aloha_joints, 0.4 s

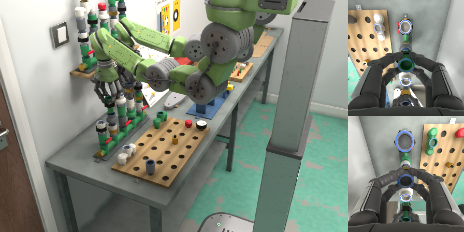R joints -13 21 51 34 130 136 -39, 603 -72 222, 0 2 -100, -100 -2 0, 7, tips 19 -10 145, 18 12 146, -18 14 146, -18 -14 146. L joints -13 21 52 35 51 -136 -118, 604 81 222, 0 0 -100, 100 -3 0, 10, tips 19 13 145, 18 -13 145, -18 -14 145, -18 15 146. Torso joints 783. Base. Camera -179 1073 904, 37 -76 -53, -90 -44 0
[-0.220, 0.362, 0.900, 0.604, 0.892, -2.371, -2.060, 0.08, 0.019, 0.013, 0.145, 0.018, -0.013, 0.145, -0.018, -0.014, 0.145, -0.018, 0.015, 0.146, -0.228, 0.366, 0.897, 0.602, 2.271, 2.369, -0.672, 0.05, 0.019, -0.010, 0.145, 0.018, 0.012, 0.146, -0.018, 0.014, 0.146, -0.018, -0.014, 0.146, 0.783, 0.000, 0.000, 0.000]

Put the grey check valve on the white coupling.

[-0.220, 0.361, 0.816, 0.638, 0.829, -2.280, -2.131, 0.00, 0.018, -0.001, 0.139, 0.019, 0.009, 0.135, -0.017, 0.009, 0.134, -0.017, -0.010, 0.134, -0.225, 0.367, 0.851, 0.620, 2.308, 2.321, -0.650, 0.00, 0.018, 0.004, 0.138, 0.018, -0.011, 0.134, -0.018, -0.009, 0.134, -0.018, 0.011, 0.133, 0.783, 0.000, 0.000, 0.000]
